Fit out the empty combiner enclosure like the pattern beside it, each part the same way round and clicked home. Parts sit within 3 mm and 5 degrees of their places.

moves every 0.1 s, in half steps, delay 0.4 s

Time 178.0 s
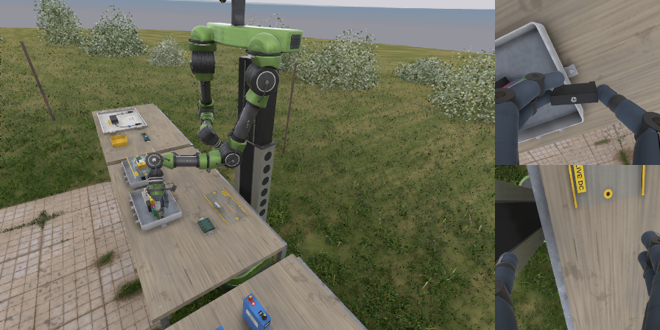C533 R465696548502600491414497449126t500425646i512574647m488574647e437640630 L406699459510599501495502400038t500528645i512478645m488467647e485645497

L471522540499602502500
L470540538499598502500
L476560532500580503500
L485574521502552501500
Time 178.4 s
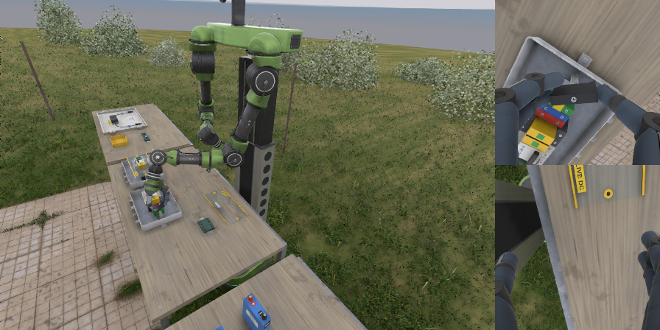C533 R465696549502600491414497449126t500425646i512574647m488574647e437640630 L401700465512599495446502416038t500528645i512478645m488467647e488646499

L495568511502528501500
L500544503t500492499i500501500m500515497
hold
L503504500
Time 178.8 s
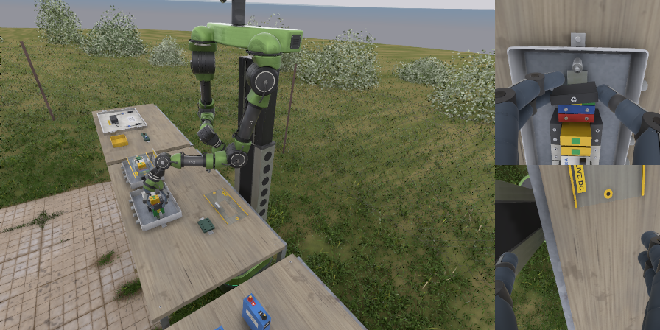C533 R465696548502600491414497449126t500425646i512574647m488574647e438640630 L396707471508599489411502455038t500528645i512478645m488467647e492647501

Lm500513497
Lt500493499i500499500m500512498
Lt500494499i500498500m500511498
Lt500495499i500497501
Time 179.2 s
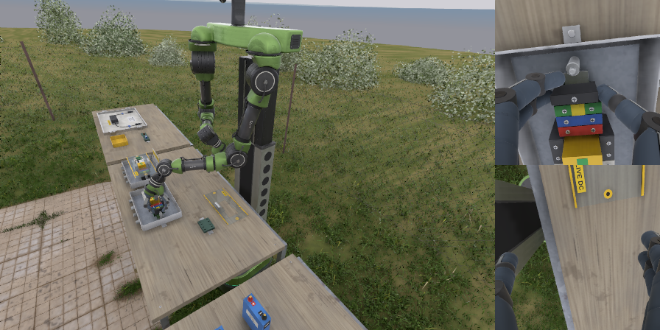C533 R465696548502600491414497449126t500425646i512574647m488574647e438640630 L395715472507599489407502463038t500528645i512479645m488467647e492647500

Lt500495499m500510498
L503498500m500511498
Lm500512498
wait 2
L502502501
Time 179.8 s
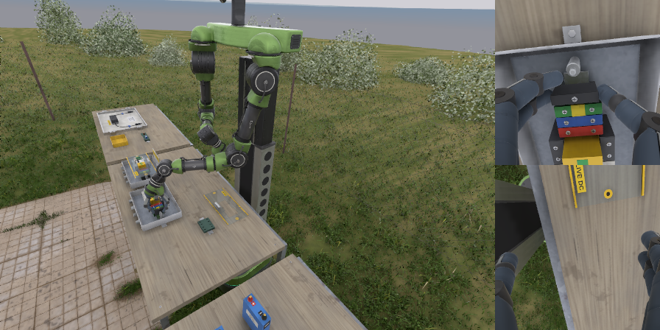C533 R465696548502600491414497449126t500425646i512574647m488574647e438640630 L395715472507599489407502462040t500529645i512476646m488467647e492647500

L499504502501502498500
L496508505
L496508505502502497500
L496512505
L499512504
L500512503
L503512502
